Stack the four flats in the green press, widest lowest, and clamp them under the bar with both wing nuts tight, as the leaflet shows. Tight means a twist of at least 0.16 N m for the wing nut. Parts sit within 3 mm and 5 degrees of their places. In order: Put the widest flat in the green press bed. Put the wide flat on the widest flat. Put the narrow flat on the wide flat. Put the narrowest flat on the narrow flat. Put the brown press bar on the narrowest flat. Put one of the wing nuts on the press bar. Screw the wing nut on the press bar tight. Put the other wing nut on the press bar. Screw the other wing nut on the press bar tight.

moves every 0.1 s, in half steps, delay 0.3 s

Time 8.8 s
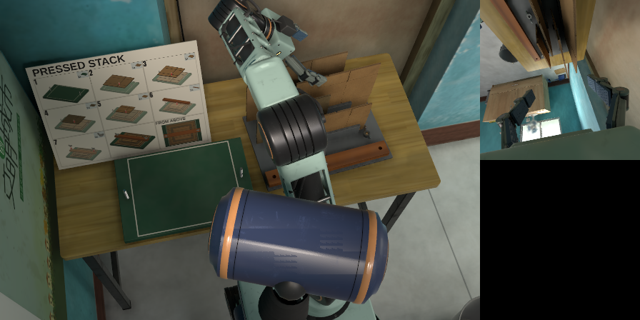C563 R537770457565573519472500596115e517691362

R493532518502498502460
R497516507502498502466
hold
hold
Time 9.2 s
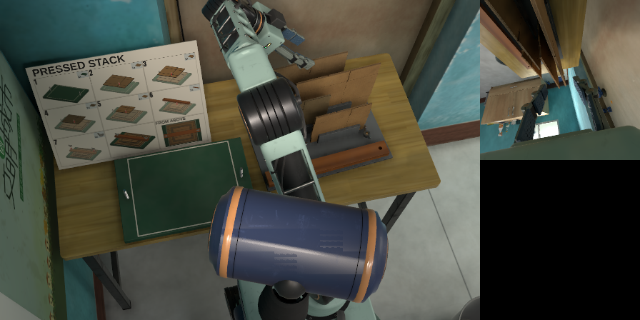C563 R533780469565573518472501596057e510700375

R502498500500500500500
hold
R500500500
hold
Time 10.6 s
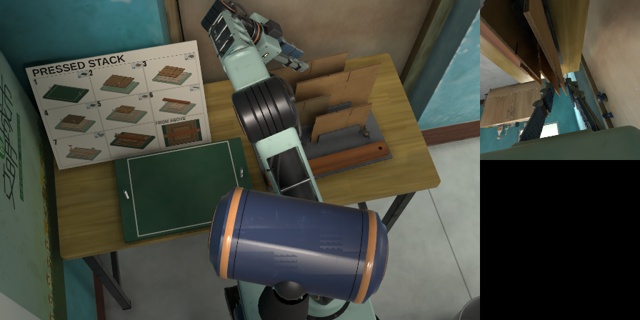C563 R532790469565573519472500596031e507703378

hold
hold
hold
R500500500500500500470
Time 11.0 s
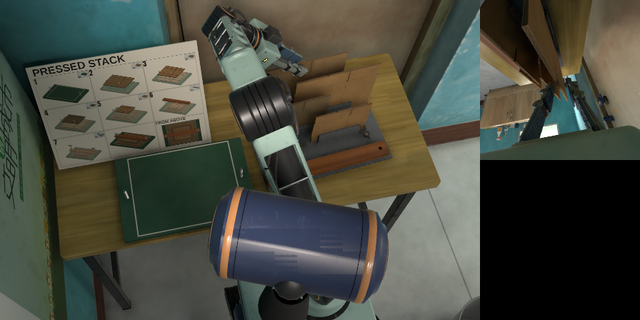C563 R532794469565573519472500596031e506704379

hold
hold
hold
hold
hold
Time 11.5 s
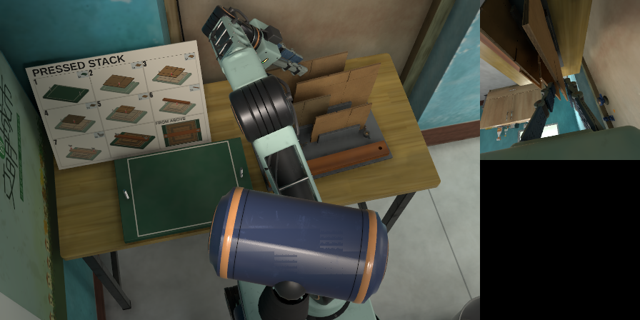C563 R532794469565574519472500596020e506704379

R500496500
R500476500
R500448500
R501416496502500502500
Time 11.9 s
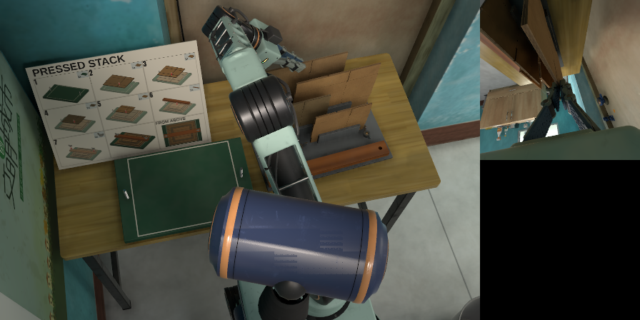C563 R532794469565574519472500596004e506704379

R502392489506500501500
R503380485509500503500
R505378481509500503500
R507376481509500503500
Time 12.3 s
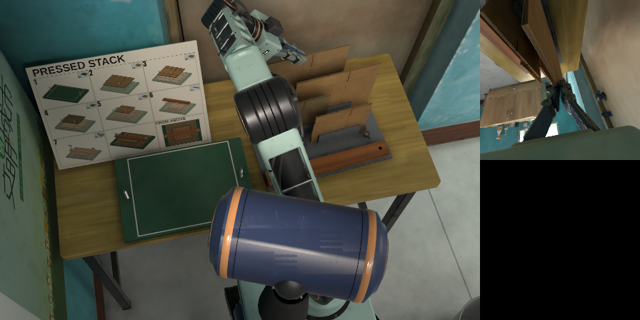C563 R532783469565574520471499596004e509700376

R504378479510500500500
R484390468
R459412452500502500500
R430454439493502497500
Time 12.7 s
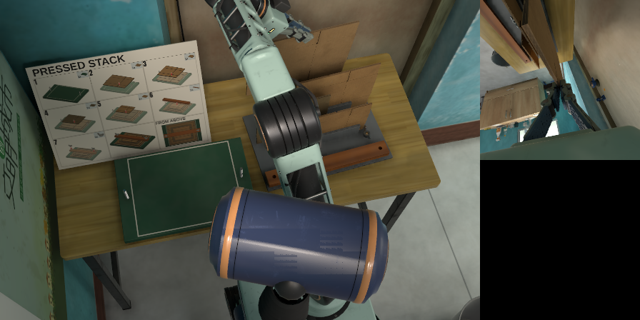C563 R533757465563574525471492595004e517692365

R410496431489502496500e469504485
R398524431
R394536432498502498500
R397544433504504499500
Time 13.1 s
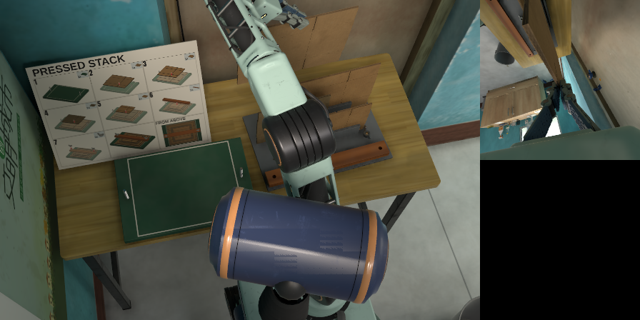C563 R528738457562574527471490595004e519689358

R397550435509506503500
R399552437511506504500
R401554436513504506500
R406556438517504505500
